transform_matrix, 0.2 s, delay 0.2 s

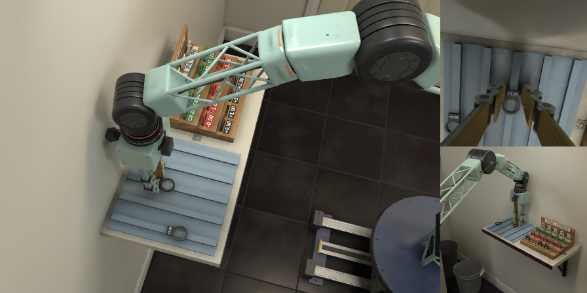R 1007 262 21, -6 0 -100, -1 -100 0, 34. Base. Camera 784 750 1146, 7 -48 -87, -97 -24 6
matrix: 0.998 -0.013 -0.056 1.007 -0.013 -1.000 0.003 0.262 -0.056 -0.002 -0.998 0.021; gripper: 0.034
base: 0.000 0.000 0.000

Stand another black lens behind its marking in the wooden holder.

matrix: 0.998 -0.014 -0.055 1.007 -0.013 -1.000 0.003 0.262 -0.055 -0.002 -0.998 0.021; gripper: 0.013
